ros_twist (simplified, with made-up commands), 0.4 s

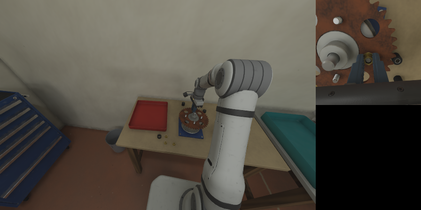R 604 2 148, 1 0 -100, 96 27 1, 14. Base. Head 10 42. Camera 7 165 703, 73 13 -67, 18 -98 0

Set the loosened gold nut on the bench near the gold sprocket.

twist: {linear: {x: 0.002, y: 0.000, z: 0.002}, angular: {x: -0.01, y: 0.01, z: 2.21}}
gripper: {position: 0.000}
cmd_vel: {linear: {x: 0.000, y: 0.000}, angular: {z: 0.000}}
head: {pan: 0.00, tilt: 0.00}
